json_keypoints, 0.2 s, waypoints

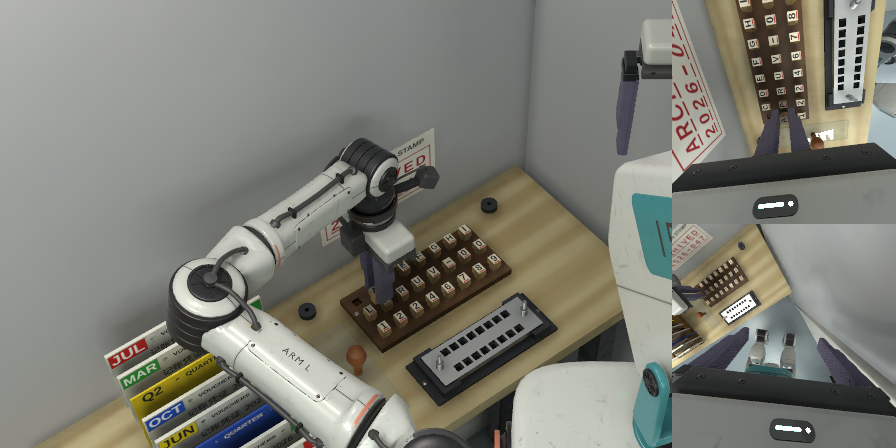R 440 -31 1188, 0 0 -100, 0 -100 0, 128. L 466 343 851, 1 0 -100, -77 -64 -1, 16. Camera -490 200 2149, 63 13 -76, 10 -99 -9
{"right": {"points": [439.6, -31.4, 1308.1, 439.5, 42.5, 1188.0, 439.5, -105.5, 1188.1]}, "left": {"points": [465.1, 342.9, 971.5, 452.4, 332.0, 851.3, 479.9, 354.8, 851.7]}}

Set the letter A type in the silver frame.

{"right": {"points": [439.3, -32.9, 1308.1, 439.4, 41.2, 1188.1, 439.3, -106.8, 1188.1]}, "left": {"points": [405.1, 251.9, 968.6, 398.6, 246.1, 848.5, 414.2, 258.9, 848.7]}}
